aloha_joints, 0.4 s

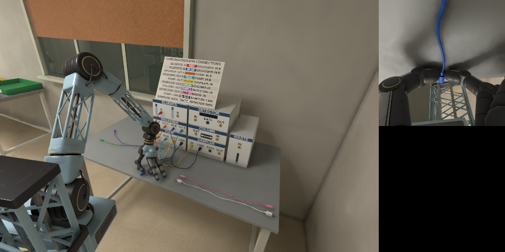R joints -15 36 -36 120 20 55 77, 495 -113 5, -38 6 -92, -35 -93 8, 8, tips 0 -16 156, 30 125 157, 0 15 160, -30 121 160. Torso joints 395. Base. Camera -340 -492 774, 88 13 -45, 16 -99 4
[-0.270, 0.630, -0.622, 2.093, 0.357, 0.956, 1.349, 0.05, 0.000, -0.016, 0.156, 0.030, 0.125, 0.157, 0.000, 0.015, 0.160, -0.030, 0.121, 0.160, 0.395, 0.000, 0.000, 0.000]

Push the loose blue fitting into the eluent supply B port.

[-0.281, 0.615, -0.633, 2.094, 0.340, 0.971, 1.361, 0.00, 0.000, -0.012, 0.154, 0.030, 0.120, 0.161, 0.000, 0.003, 0.153, -0.030, 0.122, 0.159, 0.395, 0.000, 0.000, 0.000]
